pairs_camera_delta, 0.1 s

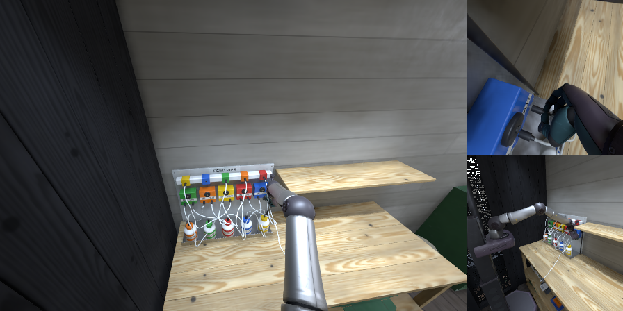R 220 312 1072, -50 48 72, 85 40 33, 0, tips 18 37 106, 19 53 108, 7 44 64, -9 41 57, -21 40 52. Base. Camera 1011, 0 -88 -47

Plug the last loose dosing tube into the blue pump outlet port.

position x=-1 y=-4 z=+3 rotation rx=+0.1 ry=+0.0 rz=+0.0 thumb thumb_x=+4 thumb_y=+26 thumb_z=-20 index index_x=+6 index_y=-25 index_z=-21 middle middle_x=+0 middle_y=+1 middle_z=-1 ring ring_x=-1 ring_y=+1 ring_z=-1 little little_x=+0 little_y=+0 little_z=+0
